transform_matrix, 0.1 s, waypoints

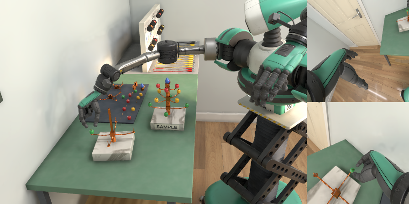R 754 -267 940, 9 24 -97, 94 -34 1, 10, tips 15 30 125, 16 65 126, 6 45 62, -11 43 56, -22 42 51. L 401 269 1186, 0 0 -100, -100 0 0, 96, tips 15 12 123, 21 -106 124, 4 -106 125, -13 -107 122, -28 -104 102. Base. Camera 996 698 1537, -43 -77 -47, -86 51 -6
right matrix: 0.324 0.941 0.094 0.754 0.910 -0.337 0.240 -0.267 0.258 0.008 -0.966 0.940; gripper: 0.010; thumb: 0.015 0.030 0.125; index: 0.016 0.065 0.126; middle: 0.006 0.045 0.062; ring: -0.011 0.043 0.056; little: -0.022 0.042 0.051
left matrix: 0.001 -1.000 0.000 0.401 -1.000 -0.001 0.001 0.269 -0.001 0.000 -1.000 1.186; gripper: 0.096; thumb: 0.015 0.012 0.123; index: 0.021 -0.106 0.124; middle: 0.004 -0.106 0.125; ring: -0.013 -0.107 0.122; little: -0.028 -0.104 0.102
base: 0.000 0.000 0.000

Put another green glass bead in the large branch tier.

right matrix: 0.406 0.907 0.111 0.716 0.877 -0.420 0.234 -0.348 0.259 0.002 -0.966 0.945; gripper: 0.016; thumb: 0.015 0.025 0.125; index: 0.015 0.069 0.126; middle: 0.006 0.043 0.072; ring: -0.010 0.041 0.064; little: -0.022 0.040 0.055
left matrix: 0.000 -1.000 0.000 0.401 -1.000 0.000 0.001 0.269 -0.001 0.000 -1.000 1.187
base: 0.000 0.001 0.001
